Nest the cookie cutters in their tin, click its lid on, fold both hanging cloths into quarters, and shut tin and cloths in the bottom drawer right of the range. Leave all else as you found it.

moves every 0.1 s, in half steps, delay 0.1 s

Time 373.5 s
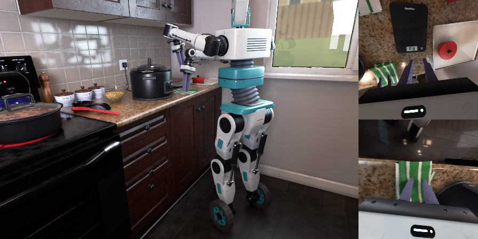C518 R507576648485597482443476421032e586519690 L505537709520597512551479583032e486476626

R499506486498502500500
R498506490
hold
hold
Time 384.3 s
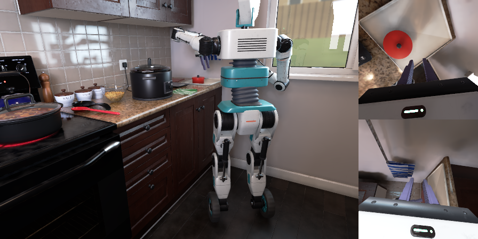C518 R604529735469514594504599487032e679568651 L556545743527595515579469554032e497479671

B535500519
B547501525
R498502504 L498502504 B554502529
L496500500 B556502530
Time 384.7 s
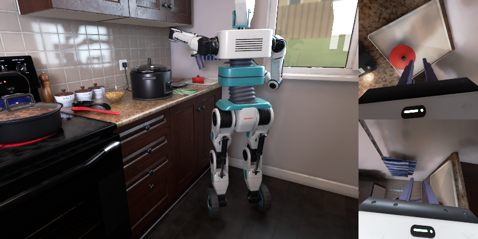C518 R592529754462514592505599487032e673568676 L544546759526595516574469559032e490479682

B553501528
B545501524
B532501518
L502498498 B518500510
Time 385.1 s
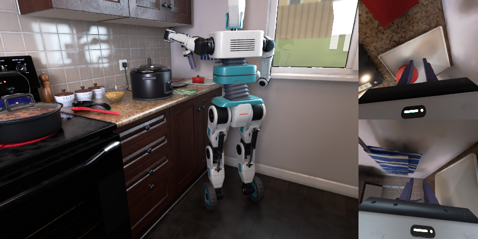C518 R578530774455515588506599487032e665568701 L529546774525595518570469565032e481479693

hold
hold
hold
hold
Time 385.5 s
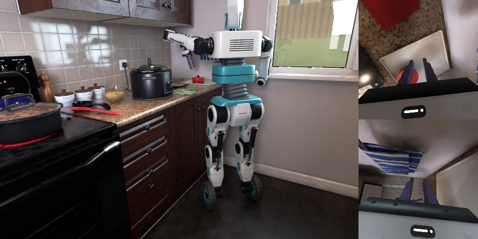C518 R577529774455514588506599487032e664568703 L529545775525595518569469565032e481479694

hold
hold
hold
hold
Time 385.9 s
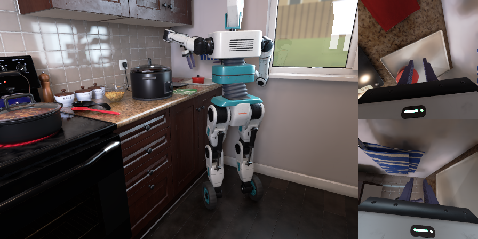C518 R577529774455514588506599487032e664568703 L529546775525595518569469565032e481479694

R500498500502502500500 L500502512504498498500
R502498502504504500500 L499506524510494496500
R502496502504506500500 L497508534514490497500
R502494502506508498500 L496508542518490495500
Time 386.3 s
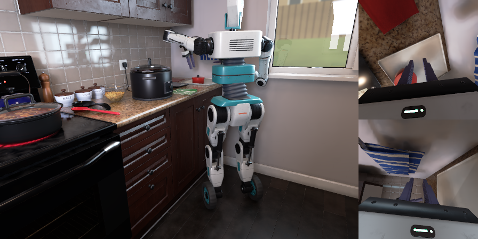C518 R577529775457513589506599489032e664568702 L529546779526594524567465566032e481480694

R504494502506508498500 L496506548520490493500
R504494502506508498500 L494504550522488493500
R504494504508510500500 L494502552524488493500e494508498
R506494504508510500500 L496500550524488491500
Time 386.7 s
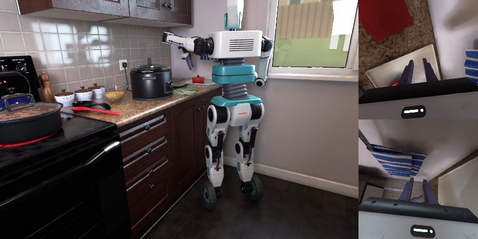C518 R578527775464508593506600494032e660569701 L528548791528586543558450564032e479483693

R506494502506510498500 L494498546522490491500
R504494502506510498500 L494498544522492491500
R502494502508508500500 L496494544522492491500
R504496502508508500500 L498492540522492491500
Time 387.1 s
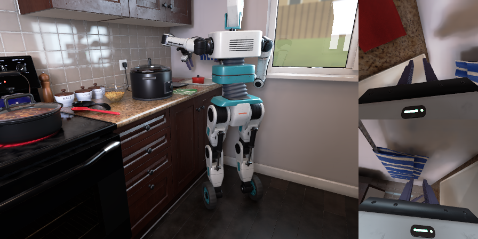C518 R579526776470503595507600499032e657570700 L527547801530575558549435558032e477487693

R504496502508510498500 L499490538524492491500
R504496504508510498500 L499490534524494491500e494508496
R504496504506510498500 L501490532522496489500
R504496502506510498500 L501486532522496489500
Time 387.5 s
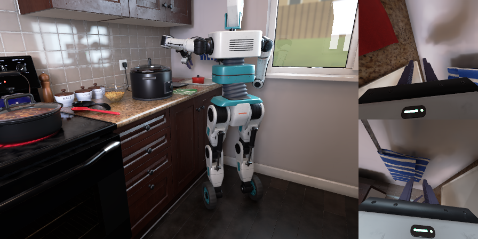C518 R580525777478498597508600504032e655571699 L527545809533561572541422548032e476490692

R504496502508508500500 L503486528522496489500
R504498502508508500500 L505486524522498489500
R506498502508510498500 L505484522522500489500
R504498502508510498500 L505484522520500489500
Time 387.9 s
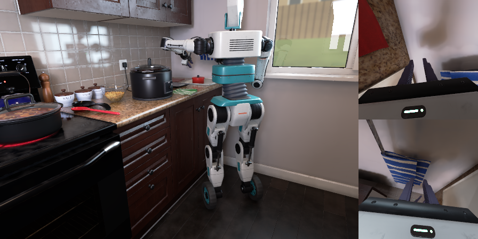C518 R581525777485492598509599510032e653571698 L528542815536545582533412534032e475494692

R502500504506508498500 L509482518520500489500
R504500504506508500500 L513482515520502489500
R504500502508510500500 L514484511521504487500
R504500502508510498500 L514484509521504487500
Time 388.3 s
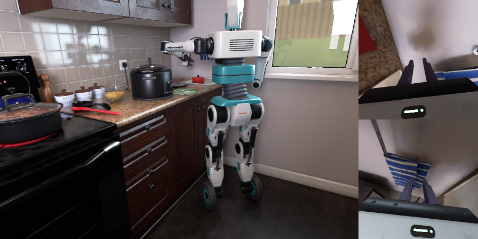C518 R582525778492486599511598515032e651571697 L531538818541529587525405519032e475501692

R504500502508510498500 L514484505521504487500
R504500502506510500500 L516484501521506487500
R504502502506508500500 L518482499521508487500e504526500
R504502504508508498500 L522484495521508487500e506526502
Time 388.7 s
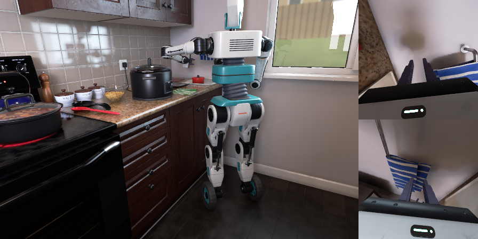C518 R582525778498481598512597519032e649572697 L534534818547511588516401503032e475509691

R506502504508510498500 L522486491519510487500e506520502
R504502502508510500500 L522484489519510487500e508514506
R504504502506510498500 L523488485519512487500e508514504
R504504502506508498500 L523488483517512487500
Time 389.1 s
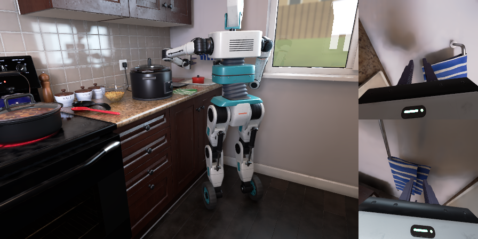C518 R583525779505476597515596524032e647571697 L539531816553495585507401490032e476512692

R504504502508508500500 L525488479517512487500
R504504502508510500500 L525490475517514487500
R504504504506510498500 L523490473517516487500
R504504504506508498500 L523492471515516485500
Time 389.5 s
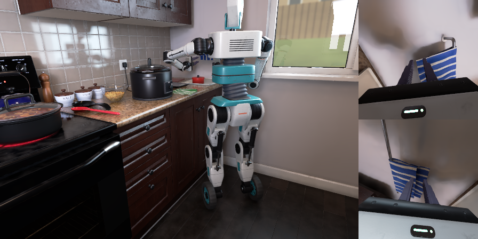C518 R584526780512469594518594528032e645571698 L544528810561477576493403476032e479517693

R504504502506508498500 L521494471513514486500
R502502500506508500500 L517496473512512488500
R500502500504506500500 L513496478508510492500
R502502502 L509498484506508494500
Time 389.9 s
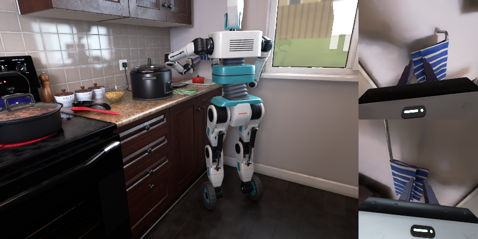C518 R585527780517465592520593531032e643571698 L548527804565465567482406469032e481521694

R502502502502502500500 L504498492
hold
R500500500
hold
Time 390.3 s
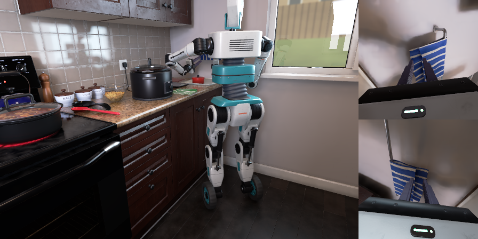C518 R585527780518464592520593532032e643571699 L549527803566463566480407468032e481522694

hold
R502502504 L502500504
R506504506500500498500 L504500508
R510506510 L507502514502500498500
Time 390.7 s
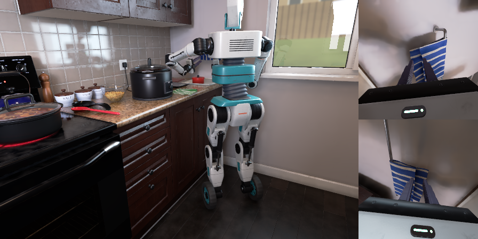C518 R586527781518464592521593532032e643571699 L549527804566463566480407468032e482522695

R511508514502498498500 L509502518
R511508516 L509504520502500498500
R513506519502500498500 L511502520504500498500
R513504519 L511504522
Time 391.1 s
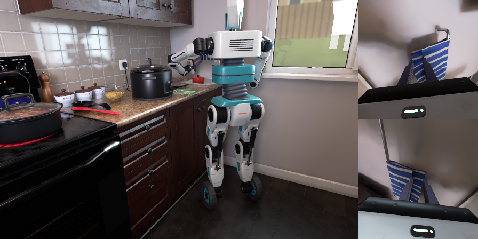C518 R588529784517463591521592533032e646570700 L551528808566461565479408467032e486523698

R513502519502500500500 L511502522
R513500521 L513500521500500500500
R511500520 L513500521
R511500520 L513500523
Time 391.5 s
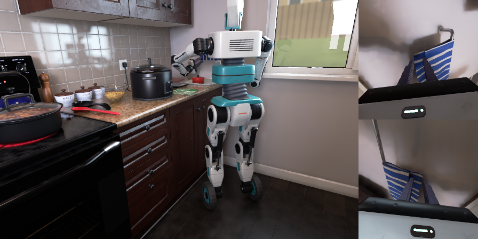C518 R591529789517462591521591534032e649569702 L554528813566460564478409466032e494525703

R513500521 L513500523
R513498519 L513500521
R511496516 L511498518
R506492512 L508490512
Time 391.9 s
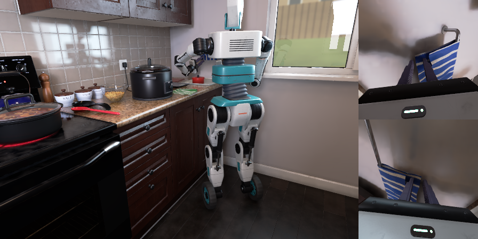C518 R594529793517462591522591534032e650569703 L557528817566460564478409466032e499525706

R502486506 L504484506
R500486500 L500486504e498486504
R500490500 L500490502
hold
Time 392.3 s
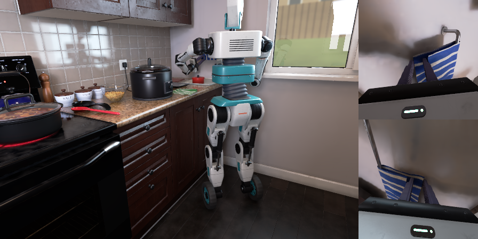C518 R594526794517462591521592534032e651568704 L558525819566460564479409465032e501523707

hold
hold
hold
hold
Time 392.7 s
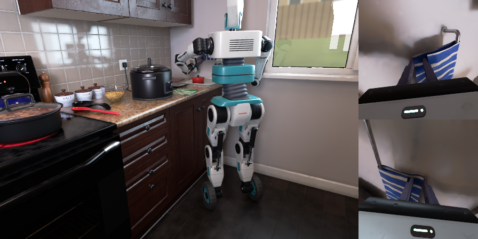C518 R594526794517462591521592534032e651568704 L558525819566460564478409466032e501523707

hold
hold
L498500496
R500500498 L496502494
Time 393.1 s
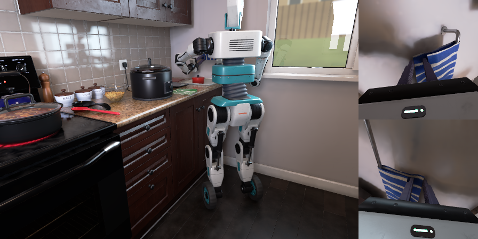C518 R594526794517462591521592534032e651568704 L558525818566460564478409466032e500523707

R498500496 L494502492
L496502492
L496502496
hold
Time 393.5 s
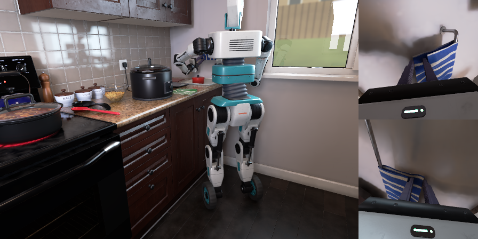C518 R594526794517462591522592534032e650568704 L557525817565460564479409466032e498523706

hold
R500498500500500500490 L500498500500500500490
hold
R500496500500500500480 L500494500500500500490
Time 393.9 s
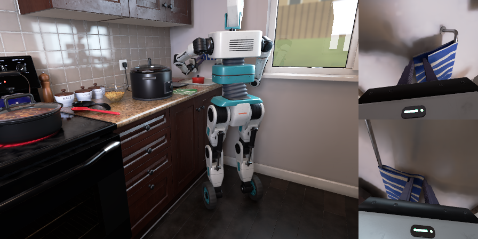C518 R594526794517462591522592534026e650568704 L557525817566460564479409466032e498523706

R500494500 L500494500
L500494500500500500490
R500498500
hold
